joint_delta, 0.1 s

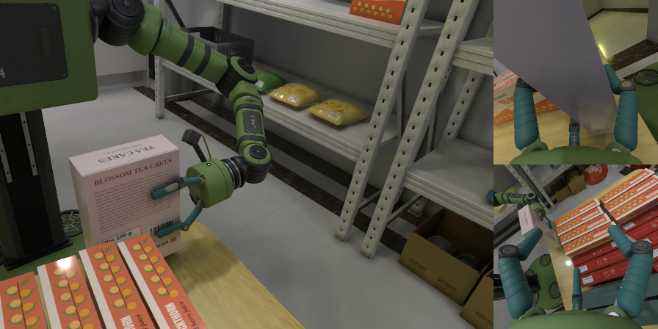R joints 48 53 -13 94 -69 86 -52, 515 -229 854, 27 84 -47, 96 -22 16, 102. L joints 39 59 -65 99 -23 56 -106, 398 91 663, -8 -99 -10, -100 8 -1, 84. Torso joints 447. Camera 834 -163 1054, -58 64 -51, 69 72 12

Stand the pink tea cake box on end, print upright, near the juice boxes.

R499500500501500500500500 L479455496468498499470498
